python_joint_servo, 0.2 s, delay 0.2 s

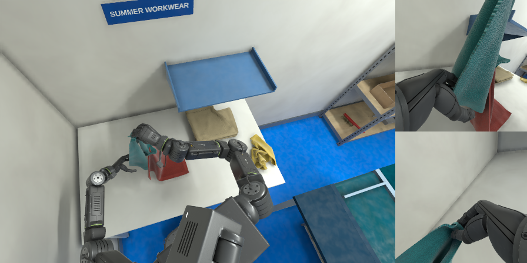R joints 45 31 -51 123 -7 -46 56, 560 -2 441, 75 40 -53, 47 25 85, 1, tips 15 26 105, 18 40 105, 6 39 106, -11 38 102, -23 47 92. L joints 40 28 -44 70 100 -57 -6, 553 61 184, -40 -68 -62, -86 51 0, 53, tips 13 -7 104, 17 -72 105, 3 -72 105, -10 -72 102, -23 -74 92. Torso joints 852. Base. Camera 119 49 1214, 35 -32 -88, -59 -80 6
right.servo_j([0.782, 0.545, -0.886, 2.147, -0.131, -0.811, 0.981])
right.gripper.move(0.001)
right.move_thumb(0.015, 0.026, 0.105)
right.move_index(0.018, 0.040, 0.105)
right.move_middle(0.006, 0.039, 0.106)
right.move_ring(-0.011, 0.038, 0.102)
right.move_little(-0.023, 0.047, 0.092)
left.servo_j([0.707, 0.493, -0.769, 1.226, 1.748, -0.992, -0.102])
left.gripper.move(0.053)
left.move_thumb(0.013, -0.007, 0.104)
left.move_index(0.017, -0.072, 0.105)
left.move_middle(0.003, -0.072, 0.105)
left.move_ring(-0.010, -0.072, 0.102)
left.move_little(-0.023, -0.074, 0.092)
torso.move(0.852)
base.move(0.000, 0.000, 0.000)

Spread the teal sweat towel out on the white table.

right.gripper.move(0.000)
right.move_thumb(0.015, 0.052, 0.095)
right.move_index(0.015, 0.026, 0.098)
right.move_middle(0.004, 0.031, 0.102)
right.move_little(-0.023, 0.046, 0.091)
left.gripper.move(0.038)
left.move_thumb(0.013, -0.014, 0.104)
left.move_index(0.017, -0.064, 0.105)
left.move_middle(0.003, -0.064, 0.105)
left.move_ring(-0.010, -0.064, 0.102)
left.move_little(-0.023, -0.065, 0.092)
